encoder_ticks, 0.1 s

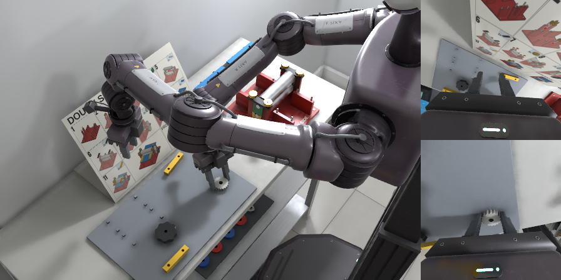R joints 76 -11 -113 54 -65 20 3, 411 113 23, -31 15 -94, -43 -91 0, 43. L joints 99 23 -117 55 -75 20 -46, 626 237 185, 0 0 -100, 19 -98 0, 36. Torso joints 841. Base. Camera 38 831 1206, 31 -55 -77, -87 -49 0
2913,1926,763,2660,1314,2279,2079,43,3178,2312,718,2679,1193,2273,1525,36,841,0,0,2048

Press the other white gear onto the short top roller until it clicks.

2910,1920,758,2654,1314,2277,2080,32,3179,2311,717,2678,1192,2274,1524,36,840,0,0,2048
